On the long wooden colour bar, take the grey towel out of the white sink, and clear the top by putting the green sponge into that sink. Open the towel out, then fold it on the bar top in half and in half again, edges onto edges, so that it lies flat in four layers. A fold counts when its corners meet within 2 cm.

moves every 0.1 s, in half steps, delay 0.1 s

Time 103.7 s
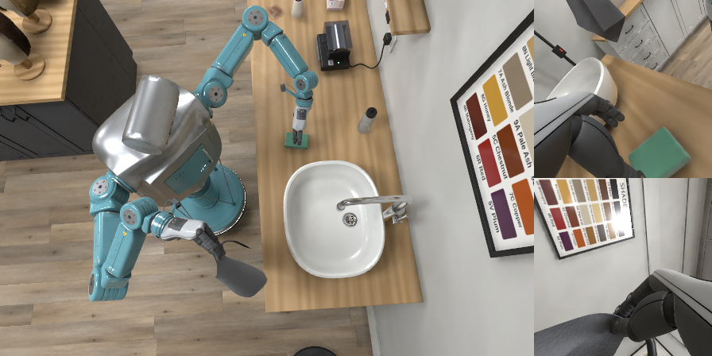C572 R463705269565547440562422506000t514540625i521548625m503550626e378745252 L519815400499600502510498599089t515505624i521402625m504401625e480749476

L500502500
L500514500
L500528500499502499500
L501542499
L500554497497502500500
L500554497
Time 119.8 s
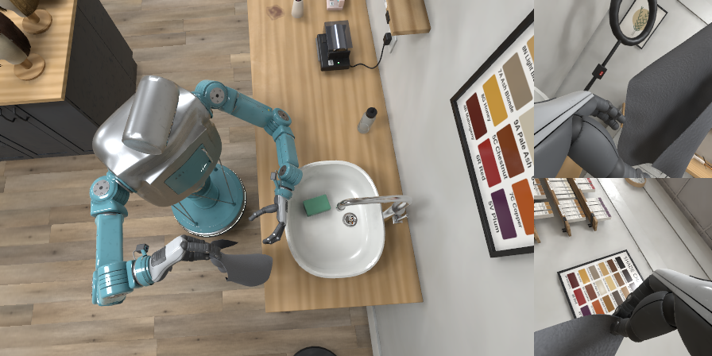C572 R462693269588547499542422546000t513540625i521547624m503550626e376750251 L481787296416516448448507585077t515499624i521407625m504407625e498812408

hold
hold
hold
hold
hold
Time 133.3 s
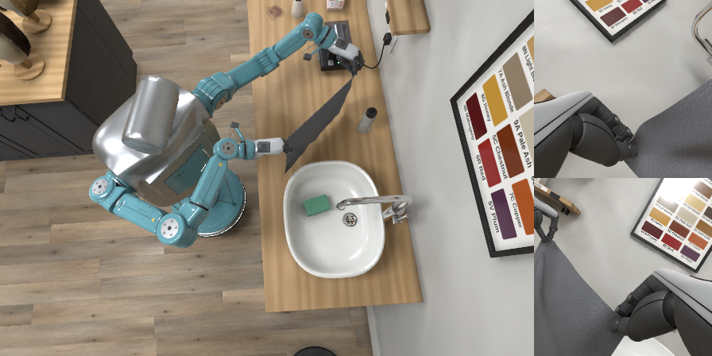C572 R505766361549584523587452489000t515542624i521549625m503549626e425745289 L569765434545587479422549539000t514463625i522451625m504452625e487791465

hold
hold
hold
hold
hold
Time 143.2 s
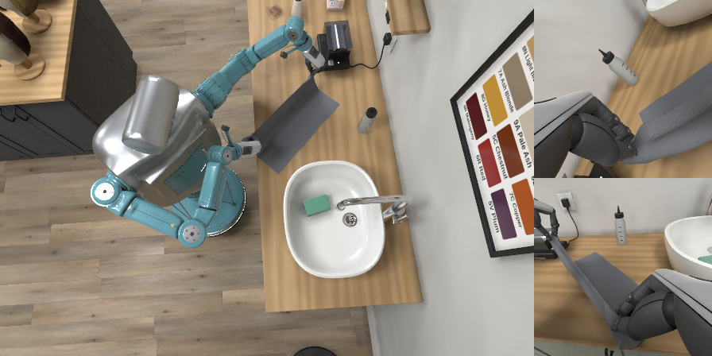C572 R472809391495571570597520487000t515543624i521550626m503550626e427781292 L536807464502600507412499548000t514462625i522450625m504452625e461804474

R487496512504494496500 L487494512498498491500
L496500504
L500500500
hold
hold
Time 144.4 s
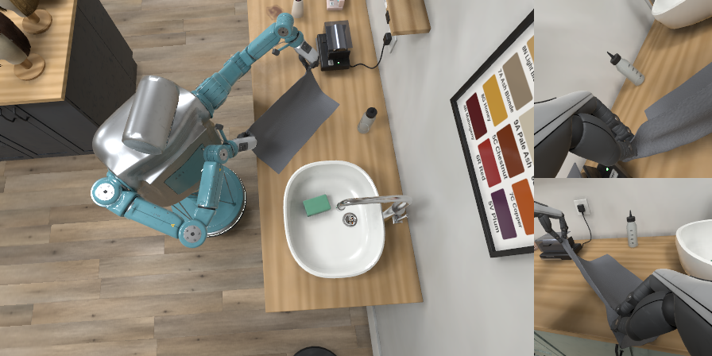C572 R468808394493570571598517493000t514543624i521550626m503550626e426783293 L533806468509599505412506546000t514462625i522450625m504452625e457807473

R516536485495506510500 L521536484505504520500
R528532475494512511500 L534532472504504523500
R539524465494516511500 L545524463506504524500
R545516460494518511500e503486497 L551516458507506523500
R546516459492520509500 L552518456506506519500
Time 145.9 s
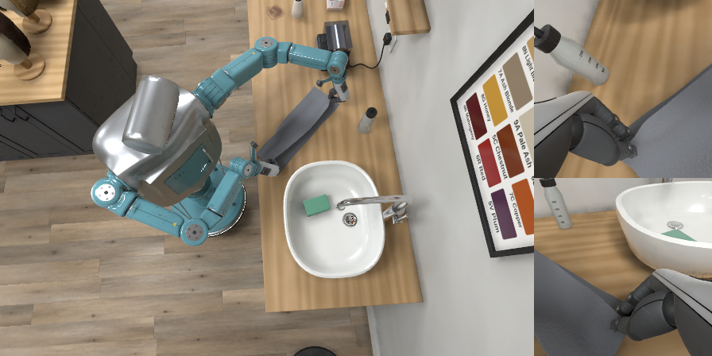C572 R492832373506578563584530454000t515543624i521550626m503549626e426788295 L559831444468592524426460555000t514462625i522450625m504452625e490779468

R510528491499506499500 L512532492504504504500e522492480
R506518495 L509520495e514508485
R501506499 Le505508493
R500498500500502500500
hold
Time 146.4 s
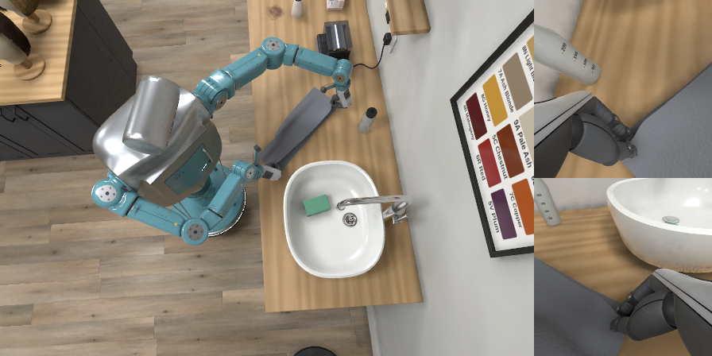C572 R495838371509578562582529451000t515543624i521550626m503549626e424792296 L562838442466590528430456556000t514462625i522450625m504452625e495776464

hold
hold
R500500500
hold
hold
hold
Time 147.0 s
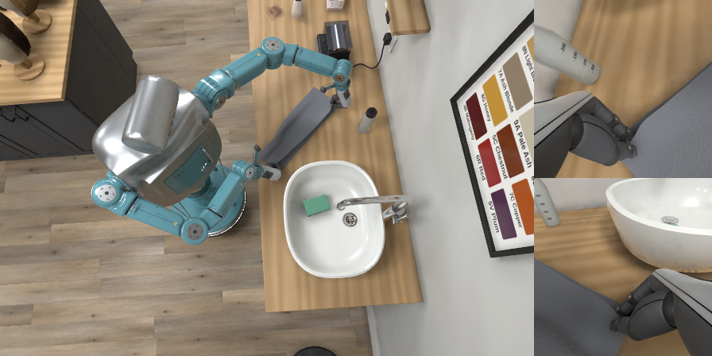C572 R495838371509578562582529450000t515543624i521550626m503549626e424792296 L561838442466590528429456556000t514462625i522450625m504452625e495776464

R497484503497500497500 L497484503497500497500e491494511
R494470505495500494500 L494470503495500494500e482498519
R491454508493500493500 L491454505491500490500e473524521
R490442509494502490500 L488440511488498487500e463550519
R491432511491502487500 L488428516485496484500
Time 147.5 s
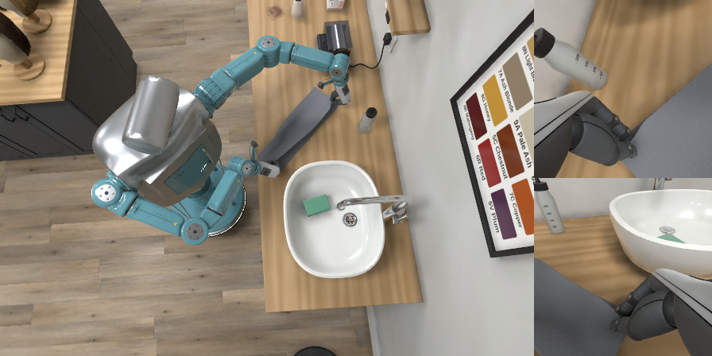C572 R494830372513580559583524449000t515543624i521550626m503549626e425790296 L560831443472593523427463558000t514462625i522450625m504452625e491778467

R492426509490502485500 L489422515487496482500
R495422507490500485500 L492420509487496482500
R500420503487498485500e514448501 L498416504486496481500
R506418497485498484500e516422497 L503412500486496481500
R510416494485498484500e513414496 L506412495486496481500
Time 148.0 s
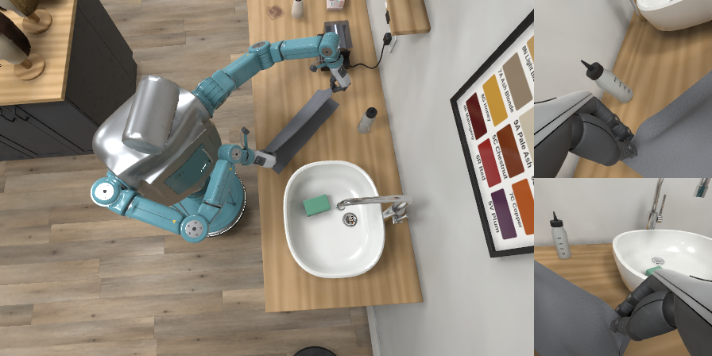C572 R493810373524583550585507448000t515543624i521550625m503549626e429780296 L559810445488599510420485558000t514462625i522450625m504452625e484787470

R515416492487498482500e506408497 L510412491486496481500
R516416491487496482500e500400500 L513410491486496481500
R518420490485496484500e494408500 L515416490487496482500
R521428487487498485500e491416505 L518426490488496484500
R525434486490498485500e490430506 L521432487490496482500
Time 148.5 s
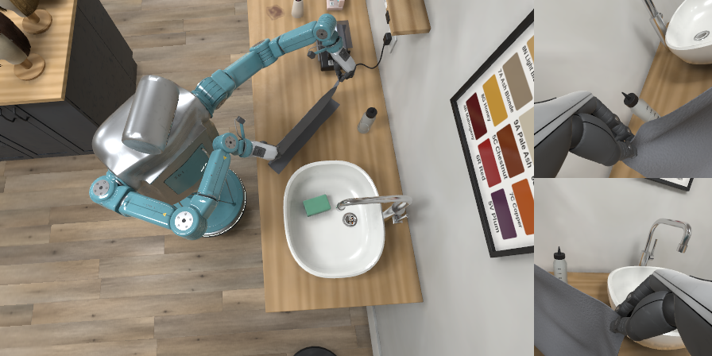C572 R497790371535584541586489450000t515542624i521549625m503549625e430755296 L562789443504600498417504556000t514462625i522451625m504452625e486783470

R526440485488498487500e491450505 L522438488490496482500
R528442483488498487500e487452504 L525440486490496482500
R531446483489498488500e487448509 L528444486488496484500
R532456482492498488500e488462505 L529454485490498485500
R534468483494498490500 L532468485492500485500
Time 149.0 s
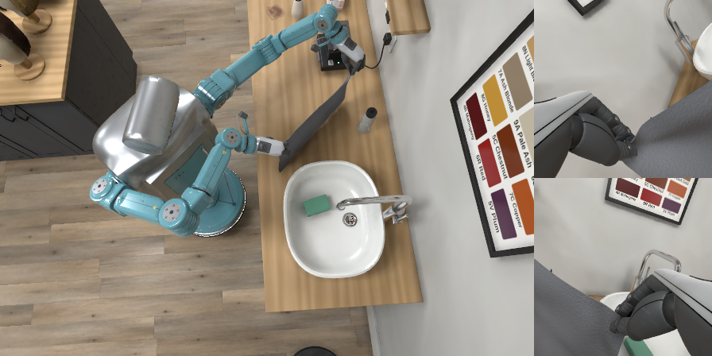C572 R506772366545583533584472454000t515542625i521549625m503548625e427739298 L570770439520597487417524551000t514462625i522451625m504452625e490777469

R535482482495498491500 L533484486492500488500
R538492482496498493500 L535492485494500490500
R529498487 L526498490496500493500
hold
hold
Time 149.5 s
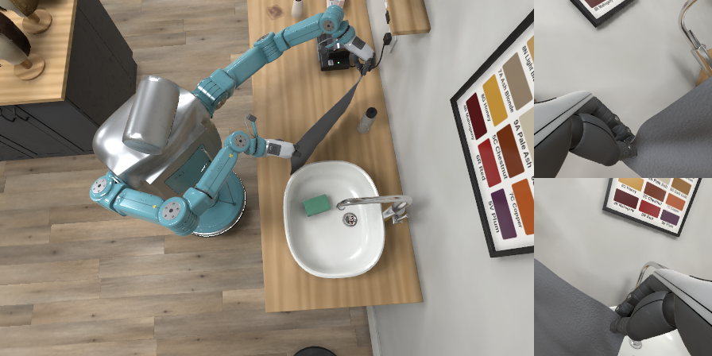C572 R514769362549582531583466456000t515542625i521549625m503548625e427738298 L578767435528594483420533550000t514462625i522451625m504452625e491773468

L500500500
hold
hold
hold
hold
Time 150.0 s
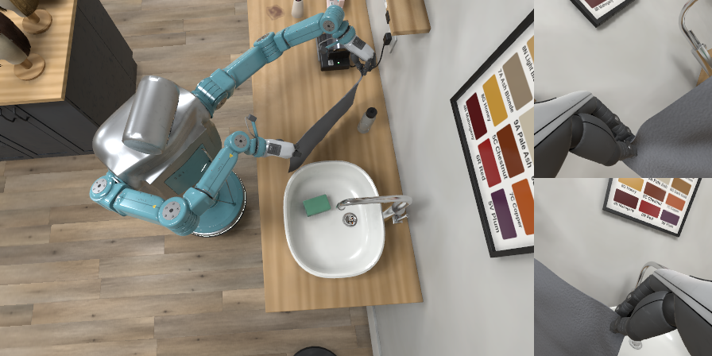C572 R514769362549582531583466456000t515542625i521549625m503548625e427738298 L578767435529594483420534550000t514462625i522451625m504452625e491773468

hold
hold
hold
hold
hold
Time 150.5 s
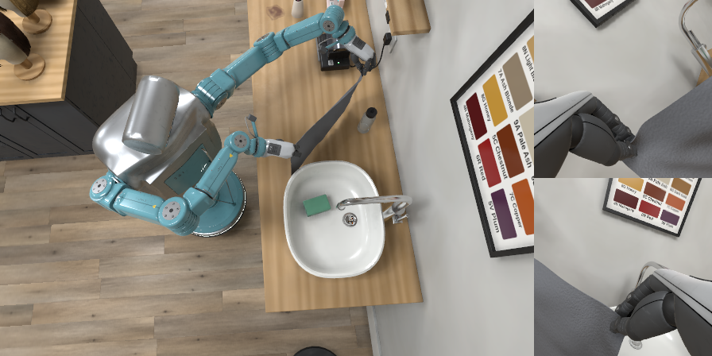C572 R514769362549582531583466456000t515542625i521549625m503548625e427738298 L578767435529594483420534550000t514462625i522451625m504452625e491773468

hold
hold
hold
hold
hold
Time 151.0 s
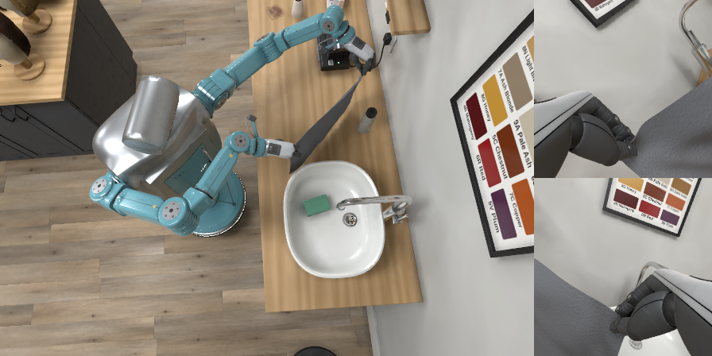C572 R514769362549582531583466456000t515542625i521549625m503548625e427738298 L578767435529594483420534550000t514462625i522451625m504452625e491773468

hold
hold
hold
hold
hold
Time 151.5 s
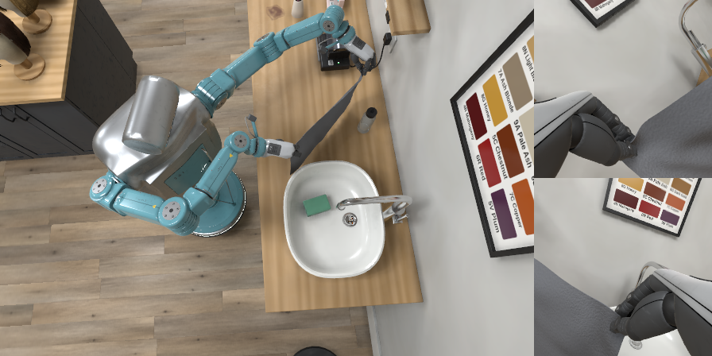C572 R514769362549582531583466456000t515542625i521549625m503548625e427738298 L578767435529594483420534550000t514462625i522451625m504452625e491773468

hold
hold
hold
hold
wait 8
R500502500 L499502501
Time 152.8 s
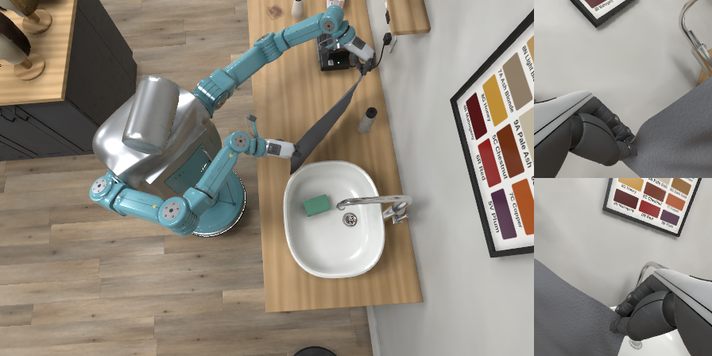C572 R514769362549582531583466456000t515542625i521549625m503548625e427738298 L578767435529594483420534550000t514462625i522451625m504452625e491773468

R494516505501504501500 L494516505
R487532512504504504500 L487532512
R473538527508500509500e505512503 L472540525503498506500
R458538537512496513500e503508500 L457540539506498510500
R449538542515494514500 L449538545508500512500
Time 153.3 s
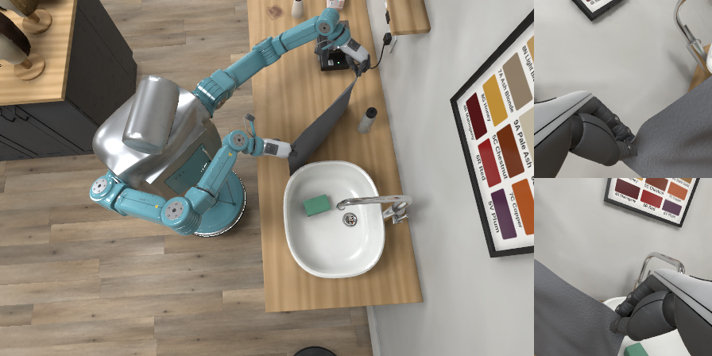C572 R510775366545582534584473454000t515542624i521549625m503549625e428740299 L574773439526595484419531549000t514462625i522451625m504452625e489779469

R449540542516494515500 L448540547508500512500
R452544543517494517500 L451544544510500515500
R452548543519494518500 L454548544512500516500e474526510
R454554541520494520500e507532499 L455554543512500519500
R457560539520496522500 L454558541512498519500
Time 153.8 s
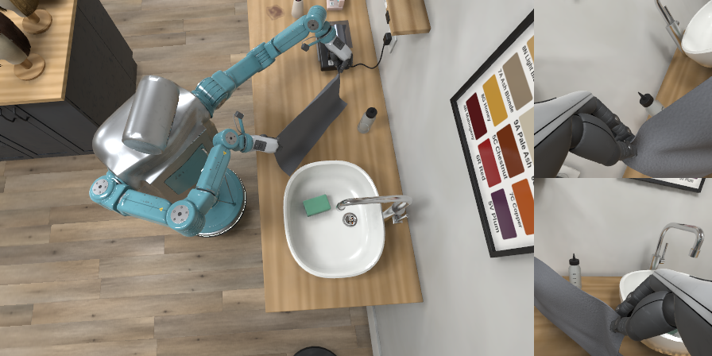C572 R497786377533582547589490456000t515542624i521550625m503549626e429747298 L561784450516598491416519551000t514462625i522451625m504452625e483789470

R458564537520496522500 L457560539512498519500
R458564537521498521500 L460564539513500521500
R463564533521498521500 L463564536513500521500
R466562531520498520500e503576500 L464562532512500519500
R470560527519500518500e499586501 L470560527512498519500
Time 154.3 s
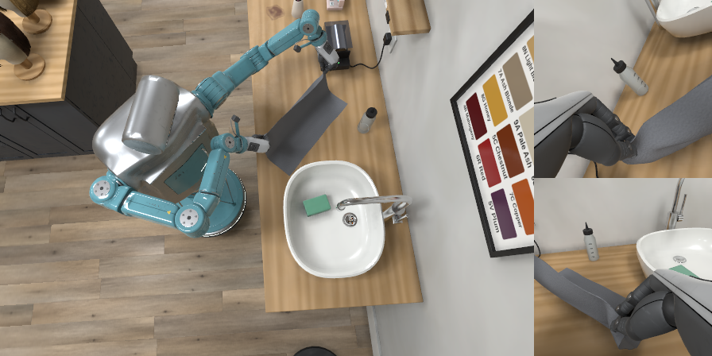C572 R485804388515575565589518459000t515543624i521550626m503549626e431760299 L548802462497600503414496551000t514462625i522450625m504452625e476796472

R473560524516502518500e493594504 L473558524512498519500
R475560520516504518500e485600508 L477560523512498519500e472496517
R476560518516504515500e483590508 L479560521512500519500e472490520
R481552517513502512500e481574509 L479552519510500515500
R484540515511502512500e480562510 L484540515508498512500
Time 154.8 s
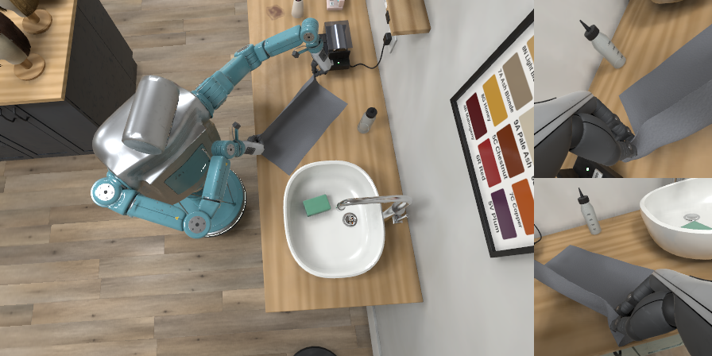C572 R477819395506566575584537461000t515543624i521550626m503550626e429784300 L541818469480597513416476549000t514462625i522450625m504452625e469797475

R491522508e487538506 L491522508
hold
hold
L501500499
hold
hold
